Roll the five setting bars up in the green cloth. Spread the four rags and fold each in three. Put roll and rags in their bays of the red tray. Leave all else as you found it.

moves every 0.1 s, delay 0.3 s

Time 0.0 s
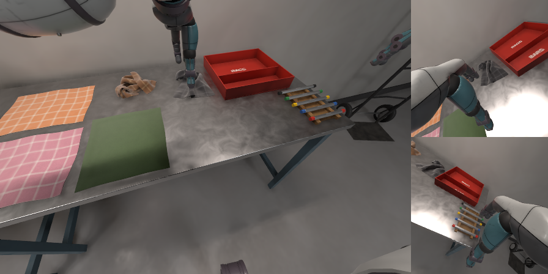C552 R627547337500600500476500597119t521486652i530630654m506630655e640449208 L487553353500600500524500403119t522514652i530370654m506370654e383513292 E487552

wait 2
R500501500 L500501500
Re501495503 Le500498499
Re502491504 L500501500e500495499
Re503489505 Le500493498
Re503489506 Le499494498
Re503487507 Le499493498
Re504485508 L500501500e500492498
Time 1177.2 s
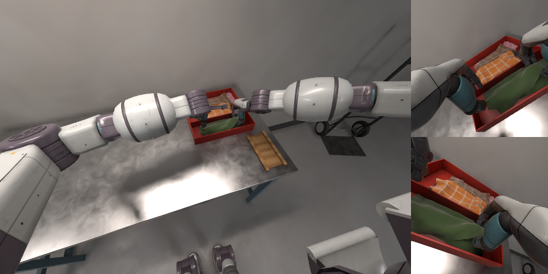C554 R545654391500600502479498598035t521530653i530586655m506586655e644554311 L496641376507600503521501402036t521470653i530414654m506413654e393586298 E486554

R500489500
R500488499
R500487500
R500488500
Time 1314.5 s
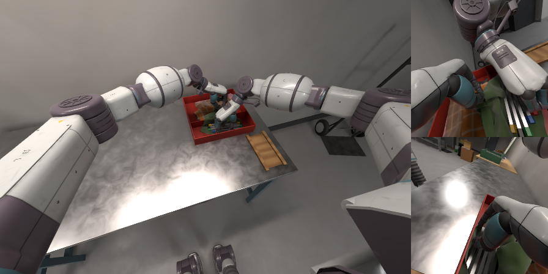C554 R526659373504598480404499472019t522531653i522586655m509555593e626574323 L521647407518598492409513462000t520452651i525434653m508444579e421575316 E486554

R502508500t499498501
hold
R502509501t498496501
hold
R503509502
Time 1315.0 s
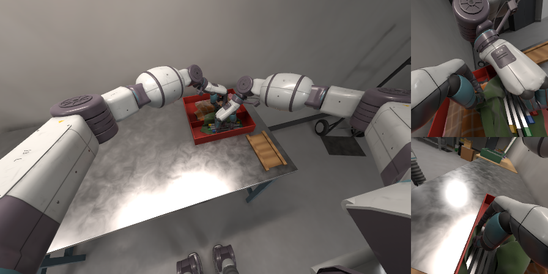C554 R526659374505598480404499472018t522532653i522586655m509555593e626574324 L521647407518598492409513462000t520452651i525434653m508444579e421576316 E486554

R503509502t498495501
R503510502t499494501
R503510502
R503510502t499493501
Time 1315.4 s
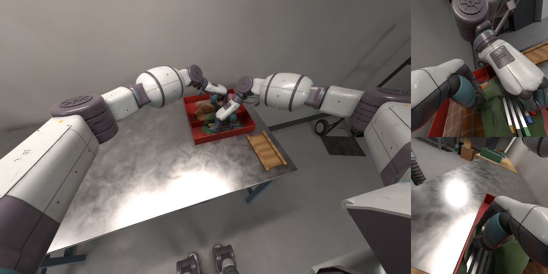C554 R526659374505598480404499472017t521532653i522586655m509555593e625574324 L521647407518598492409513462000t520452651i525434653m508444579e421576316 E486554

R503510502t499492501
R503510502
R504510502t499491501
R503510502
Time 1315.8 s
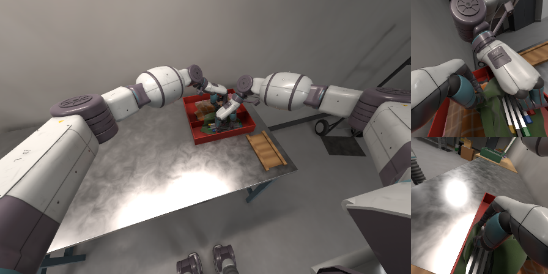C554 R527659376505598481404500472017t521533653i522586655m509555593e625574324 L521647407518598492409513462000t520452651i525434653m508444579e421576316 E486554

R503510501
R503510501
Rt498503500i500497500m500500499
Rt500511498i501492498m500500496
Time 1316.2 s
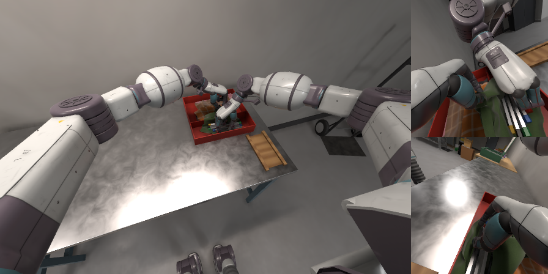C554 R527659377505598481404500472020t522530653i522586655m509555593e624574325 L521647407518598492409513462000t520452651i525434653m508444579e421576316 E486554

Rt500514498i501490498
Rt500509498i501495499m500500496
Rt499496501i499507502m500500503
Rt499492502m500500503
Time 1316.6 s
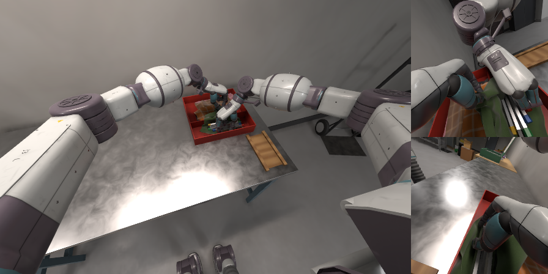C554 R528661376504598480404499472023t522526654i523585655m509555593e624575323 L521646406518598492409513462000t520452652i525434653m508444579e421575315 E486555

Rt499491502
Rt498494501m500500501
Rm500500501
hold
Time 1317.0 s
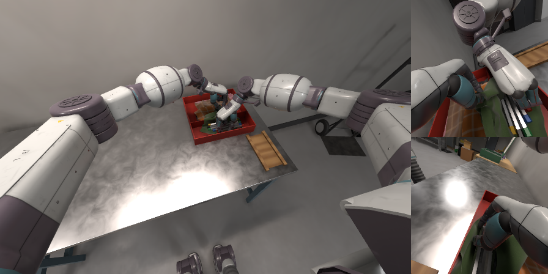C554 R528662377504598480404498472016t522533653i523584655m509554591e624576324 L521646406518598492409513462000t520452651i525434653m508444579e421575315 E486554

hold
Rt498500499
hold
Rt498501499
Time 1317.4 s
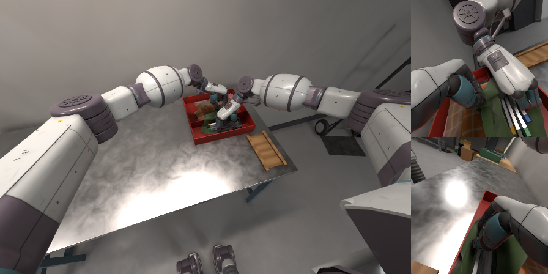C554 R528661377504598480404498472022t522528654i523586655m509554593e624576324 L521646407518598492409513462000t520452651i525434653m508444579e421575316 E486554

hold
Rt499502500
hold
Rt499502500
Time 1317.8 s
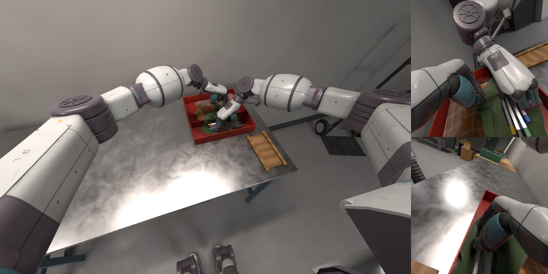C554 R528662377504598480404498472022t521528653i523586655m509555593e624576324 L521646406518598492409513462000t520452651i525434653m508444579e421575315 E486554

hold
hold
Rt498502500
hold
